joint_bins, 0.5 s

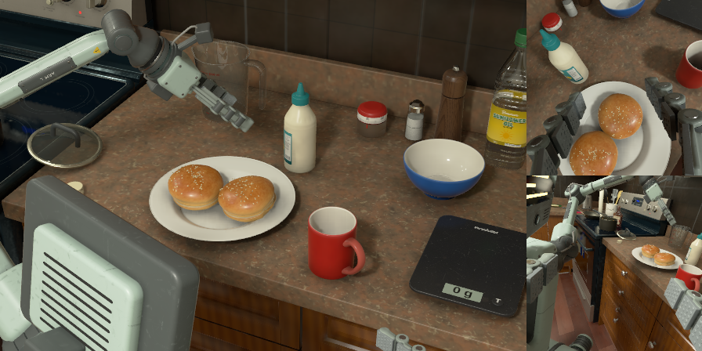R joints 58 35 -7 111 -42 83 -17, 373 -91 231, -31 95 -7, 95 31 -9, 116. L joints 38 129 -10 104 -55 66 6, 446 485 226, 71 2 -70, 2 -100 -1, 72. Torso joints 229. Camera 86 -661 896, 28 78 -56, 94 -35 -1

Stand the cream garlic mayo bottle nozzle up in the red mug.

128 128 128 128 128 128 128 255 51 146 141 89 106 90 178 157 128
